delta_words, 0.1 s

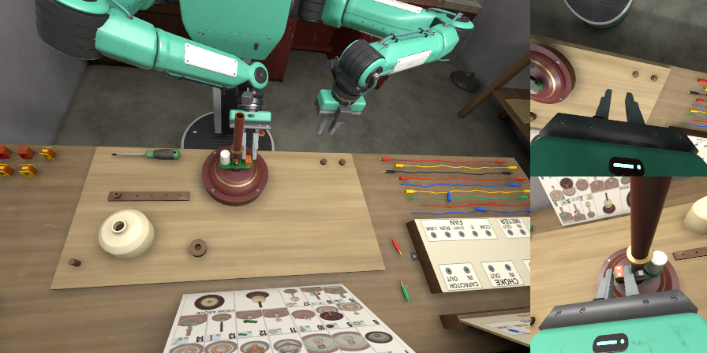R 37 564 393, 5 64 -77, -100 0 -7, 19. L 248 501 460, 0 100 -1, 100 0 10, 26. Base. Camera 694, 13 86 50, 99 -15 0

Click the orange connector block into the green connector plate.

R up 5 away 7 L right 0 tipaway 0 B500500500
